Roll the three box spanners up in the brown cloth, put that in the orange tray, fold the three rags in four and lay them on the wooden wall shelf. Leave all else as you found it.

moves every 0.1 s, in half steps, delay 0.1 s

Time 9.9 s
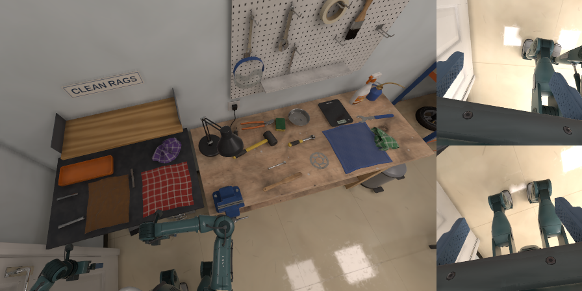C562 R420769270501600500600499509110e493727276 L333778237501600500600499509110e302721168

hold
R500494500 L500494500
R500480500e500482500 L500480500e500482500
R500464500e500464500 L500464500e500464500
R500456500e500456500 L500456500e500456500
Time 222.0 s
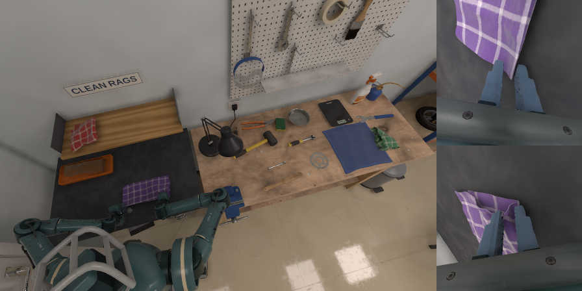C562 R410803327486580558519560422016e491749308 L348802312486580559519561423017e287727272

R504496484 L504498484498500500500
R504494493498500500500 L504492493497498497500
R503492497496498499500 L502484499493494494500
R502484500493498496500 L504476501488488491500
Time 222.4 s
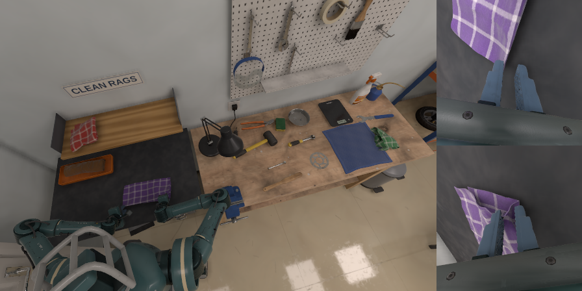C562 R411802325486581558519559422016e491749308 L348801310486581557521559422017e287727272

R502478500489496495500 L507470504484484488500
R503478505487496495500 L512474509485478486500e507476512
R506478510487494495534 L515480514487474486539e512480519
R507482512487494495500 L516486516489472487500
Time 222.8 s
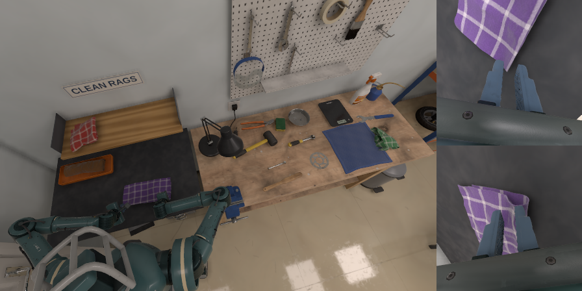C562 R412797326488586550524552418016e492746309 L350795311487588546537548420017e287722272

R510484517489494493500 L516490518491472487500
R514486520489492493500 L516492520493472486500
R513486524487490493500 L516492520493470486500
R515488524487492493500 L516492518491470487500
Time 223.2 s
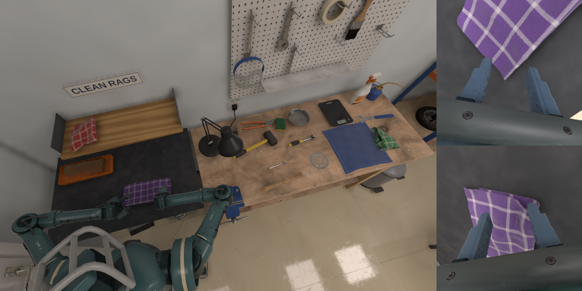C562 R414794329489590542531543415050e494740310 L354792315487592537558537428049e290721277

R514490526489492495500 L516492518491472487500
R514490526489492495500 L516492520493472488500
R515488524489490493500 L517490521493470486500
R515488524489490493500 L518490519491470485500e511496513
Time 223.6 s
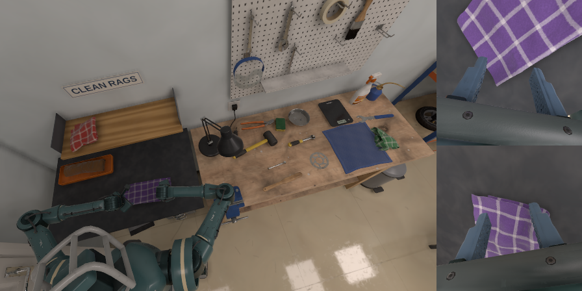C562 R417791335491594532538533414050e497736310 L358791319489595528576526441056e294721280

R515488524489492493500 L516492518491472487500e511494513
R515490524489492493500 L516490520493472488500
R515490524491492494500 L516492518493474488500
R510492517493494496500 L511494513494482490500
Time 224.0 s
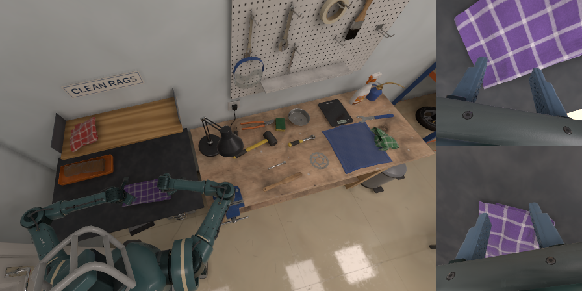C562 R420789340494597524545524414050e497733311 L361788323494598520590514458056e296721283

R506496510495498497500 L506496508497488495500
R503498505
hold
hold
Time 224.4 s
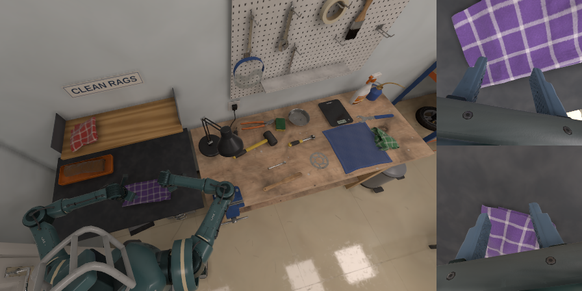C562 R422788342495598520547520414050e497732311 L363788325495598517593510465056e298722284

R504498501500496500500 L505504503498496500500
R507498504500492498500 L511506507497490497500
R511496507503486497500 L520510511495482497500
R515494508503480497500 L525514515495474497500
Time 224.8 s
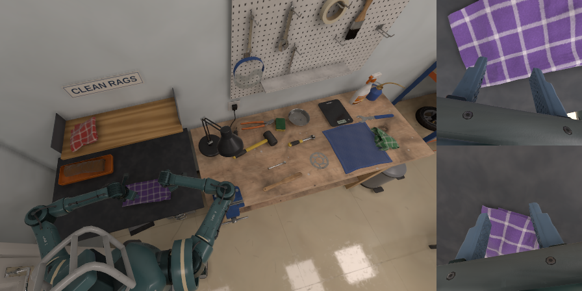C562 R423787343495598521551520416050e497731311 L364789326496599515595509470056e299722285

R518492509503476497500 L531516518493470494500
R520492509503476495500 L532518518493470494500
R518492509503476495500 L532518520493470494500
R518492509503476495500 L531518518493470494500
